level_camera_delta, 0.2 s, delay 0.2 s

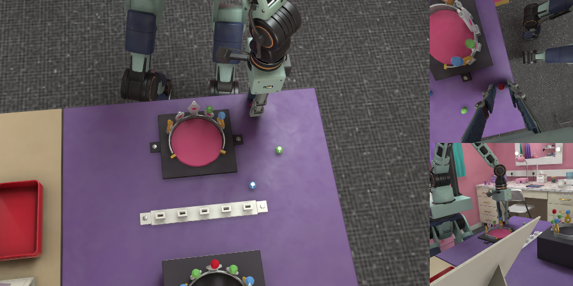R 130 923 478, 0 100 0, -12 0 99, 32. Camera 947, 4 93 38, 100 -4 0

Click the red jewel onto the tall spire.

R500500500500500499468
